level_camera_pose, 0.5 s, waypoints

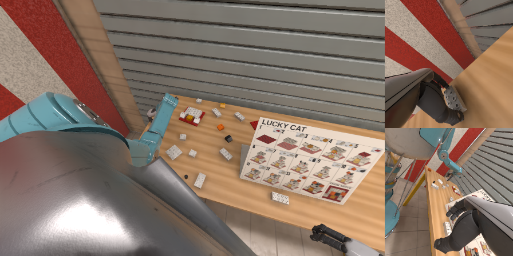R 371 509 -29, -10 98 14, -57 -17 81, 60, tips 15 10 125, 21 84 126, 4 85 125. L -206 633 532, 0 100 0, 97 0 -25, 39, tips 15 -9 125, 16 -83 126, 7 -43 71. Base. Head 45 52. Camera 660, 0 79 61, 100 0 0
R593627243490598514443483581060t500500500i500500500m500500500 L449658383500600500597500475039t500500500i500500500m500500500 B500500500 E500500

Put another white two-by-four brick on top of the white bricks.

L464643391500600500577500436025t500491499i501507499m500500495
